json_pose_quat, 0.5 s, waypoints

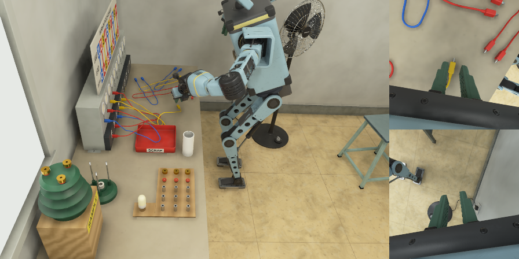R 108 -552 102, 22 12 -97, 49 -87 1, 22. L 408 252 57, 20 -45 -87, -90 -43 2, 22. Base. Camera 387 1773 1117, -4 -77 -64, -100 0 6
{"right": {"position": [0.108, -0.552, 0.102], "rotation": [0.029, -0.960, -0.253, -0.121], "gripper": 0.022}, "left": {"position": [0.408, 0.252, 0.057], "rotation": [0.143, 0.817, -0.517, 0.211], "gripper": 0.022}, "base": [0.000, 0.000, 0.000]}

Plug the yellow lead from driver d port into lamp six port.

{"left": {"position": [0.408, 0.251, 0.019], "rotation": [0.145, 0.811, -0.526, 0.210]}}
